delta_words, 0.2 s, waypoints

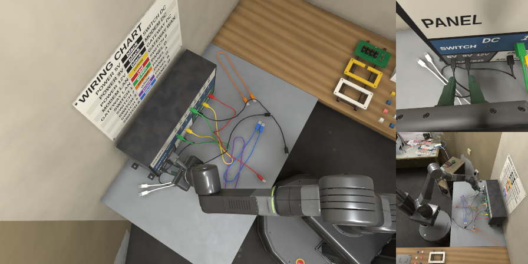R -86 1001 174, -45 85 26, 50 0 86, 23. Base. Camera 1878, -1 95 30, 100 1 0

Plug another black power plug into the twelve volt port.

R right 48 up 21 away 6 tipnear 1 ccw 8 tipright 1 B500500500
